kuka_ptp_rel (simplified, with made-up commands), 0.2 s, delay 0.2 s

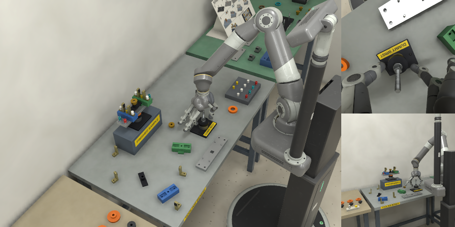R joints 28 33 51 125 -52 47 -34, 472 119 72, -1 1 -100, 32 95 0, 66, tips 0 -46 176, 30 123 158, 0 44 178, -30 121 160. Torso joints 784. Base. Camera -455 1213 1494, 53 -49 -69, -72 -69 -6

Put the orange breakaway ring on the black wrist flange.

PTP_REL {A1 4.79, A2 -1.01, A3 1.13, A4 -1.81, A5 1.54, A6 2.73, A7 -7.04}
GRIP(59.7)
SET_thumb({thumb_x 0.0, thumb_y -6.0, thumb_z 1.9})
SET_index({index_x 0.0, index_y 4.9, index_z -3.9})
SET_middle({middle_x 0.0, middle_y 9.7, middle_z 2.1})
SET_ring({ring_x 0.0, ring_y 2.7, ring_z -2.6})
